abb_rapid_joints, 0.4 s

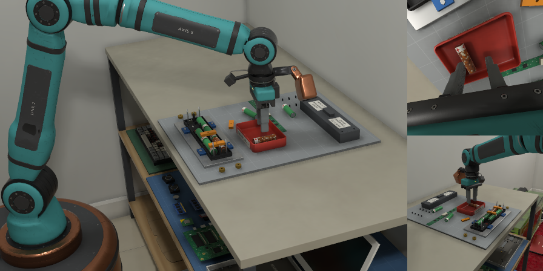R joints 11 13 95 0 73 -15, 759 -139 61, 0 0 -100, -7 100 0, 37. Camera 541 -1786 898, 3 89 -46, 100 -7 -7
MoveAbsJ [11.3,12.5,95.0,0.1,72.5,-15.3], vmax, fine, tool0;
g_MoveTo 36.7;

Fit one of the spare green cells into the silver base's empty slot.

MoveAbsJ [2.0,10.2,98.0,-0.1,71.6,41.7], vmax, fine, tool0;
